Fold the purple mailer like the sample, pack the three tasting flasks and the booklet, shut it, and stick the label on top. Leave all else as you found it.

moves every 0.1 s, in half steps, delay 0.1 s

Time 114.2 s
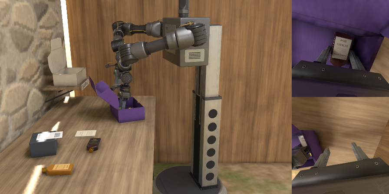C517 R446630739484599494467500594070e449533796 L455657694480598493468500595060e474559646

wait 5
L502498499
hold
hold
hold
L500460500
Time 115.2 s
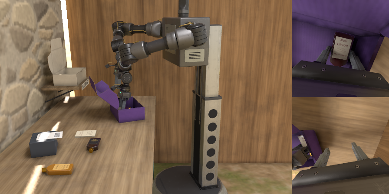C517 R446630739484599494467500594070e449533796 L455657694480598493468500595060e474559646

L500418500
L500394500e482416491
L503400491500498500503e484402494
L517434450497488499500e487414473
L531474402496474501505e489444440
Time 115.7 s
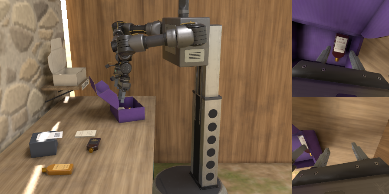C517 R446630739484599494467500594070e449533796 L457636690480598492465500594063e470540642

L541498374497466502500e493462428
L544500367497464502500e495470421
L545498369496466501500e499482416
L544500372494466502504e503478426
L544500372494466502500e507474428
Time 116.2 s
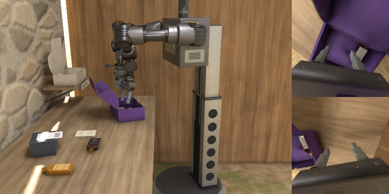C517 R446630738484599494467500594070e449533796 L466635662481597485442502581069e470533622

L539498371495466503503e511478420
L522500372497464502500e518490404
L498498371497464502500e525490397
L470502376494464502500e528494402
L445502383494464502504e533492408
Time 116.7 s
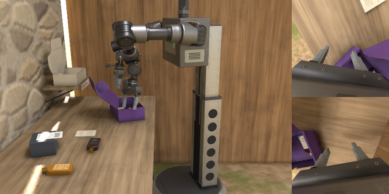C517 R446630739484599494467500594070e449533796 L472635629485596476420502560072e475529598

L431498390495466503500e530492427
L428500392495466503503e528494441
L425496391495468503500e529506442
L428500392497468502500e526524449
L429498391495466503500e518520466
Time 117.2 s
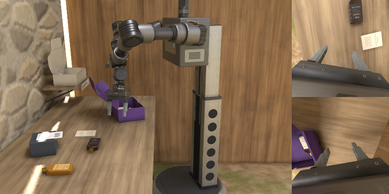C517 R446630739484599494467500594070e449533796 L452635598492594468405503530079e483530582

L429498391495466503504e509512484
L427500395495468503500e501522497
L428498399496468505500e496534505
L443500418496474505500
L460498440497482502500
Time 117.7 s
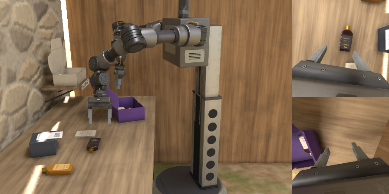C517 R446630739484599494467500594070e450533796 L435635572500593464400501502083e483536581

L480500470498492501500
L492498491
L500498500498500501500
hold
hold
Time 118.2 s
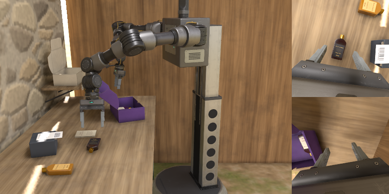C517 R446630739484599494467500594070e449533796 L433635567501593463400500498083e482538583

L499536498500504500500
L499568498498508501500e503558505
L501590497498508501500e504580509
L501584497e504578514
L502568499
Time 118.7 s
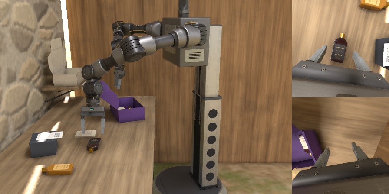C517 R446630739484599494467500594070e449533796 L433650567499593462400500502083e483551586

L499546503
L498526501
L501518502
hold
hold
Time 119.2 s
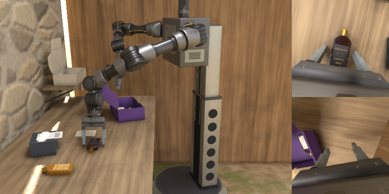C517 R446630739484599494467500594070e449533796 L433657567499592462400500502083e483558588

hold
L500500500500500500496
hold
hold
L500500500500502500496
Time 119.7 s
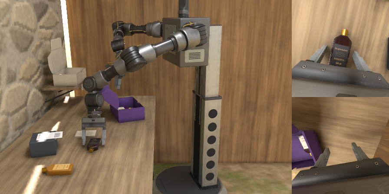C517 R446630739484599494467500594070e449533796 L433658567499592462400500502079e483558589

L500500500500502500496
L502498499500500500496
L500498500500500500496
L500500500500500500496
L500500500500500500496
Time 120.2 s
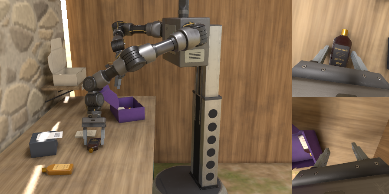C517 R446630739484599494467500594070e449533796 L433657567499592462400500503068e483557588

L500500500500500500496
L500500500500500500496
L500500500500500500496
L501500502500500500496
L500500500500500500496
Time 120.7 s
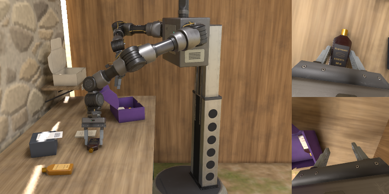C517 R446630739484599494467500594070e449533796 L433658567499592462400500503059e483558588

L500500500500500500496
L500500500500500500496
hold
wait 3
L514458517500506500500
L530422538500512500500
